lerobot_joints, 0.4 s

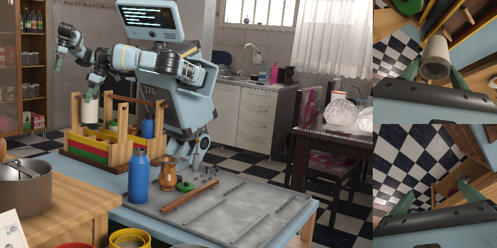R joints 115 60 -59 105 -94 114 -119, 491 -369 1136, 23 -8 -97, 33 94 0, 110. L joints 131 28 -96 100 98 -73 26, 525 57 1051, 20 -22 -95, 71 70 -1, 71. Torso joints 428. Base. Camera 1411 1678 1397, -66 -72 -23, -75 66 7
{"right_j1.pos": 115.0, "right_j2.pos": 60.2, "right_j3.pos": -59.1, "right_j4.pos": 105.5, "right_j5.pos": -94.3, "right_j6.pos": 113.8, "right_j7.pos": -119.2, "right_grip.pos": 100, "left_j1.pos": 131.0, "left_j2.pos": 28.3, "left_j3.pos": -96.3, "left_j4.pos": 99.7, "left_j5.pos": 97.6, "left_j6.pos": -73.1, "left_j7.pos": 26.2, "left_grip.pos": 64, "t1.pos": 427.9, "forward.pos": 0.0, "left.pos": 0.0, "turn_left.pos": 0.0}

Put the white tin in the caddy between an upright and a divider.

{"right_j1.pos": 115.1, "right_j2.pos": 60.3, "right_j3.pos": -59.0, "right_j4.pos": 105.4, "right_j5.pos": -94.2, "right_j6.pos": 113.9, "right_j7.pos": -119.2, "right_grip.pos": 100, "left_j1.pos": 127.3, "left_j2.pos": 24.8, "left_j3.pos": -97.5, "left_j4.pos": 93.9, "left_j5.pos": 95.1, "left_j6.pos": -70.6, "left_j7.pos": 22.3, "left_grip.pos": 56, "t1.pos": 427.4, "forward.pos": 0.0, "left.pos": 0.0, "turn_left.pos": 0.0}
